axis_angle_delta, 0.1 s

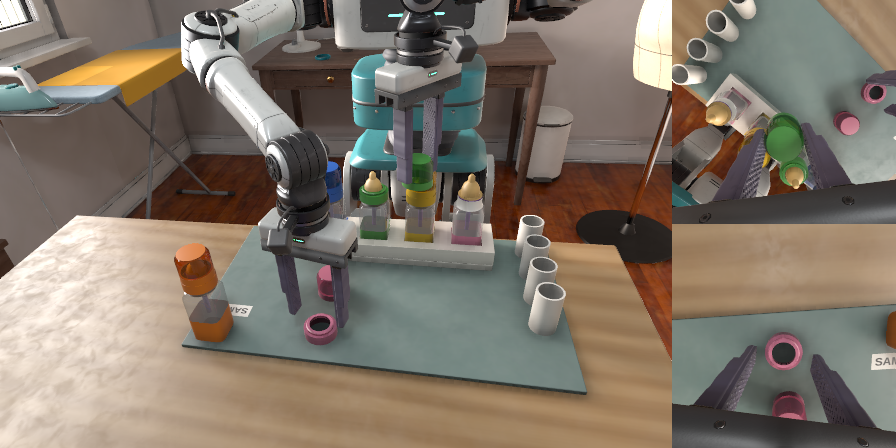R 563 -114 57, -1 0 -100, -21 -98 0, 70. L 396 23 221, 1 1 -100, 77 -64 0, 46. Base. Camera 1050 57 558, -80 -21 -56, -21 98 -7

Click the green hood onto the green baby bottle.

right position: 0.0 0.1 0.1; rotation: -0.21 -0.97 0.14 0.3
left position: -3.1 -3.9 1.5; rotation: -0.22 0.25 -0.94 2.1; gripper: 3.6
base: 0.0 0.0 0.0
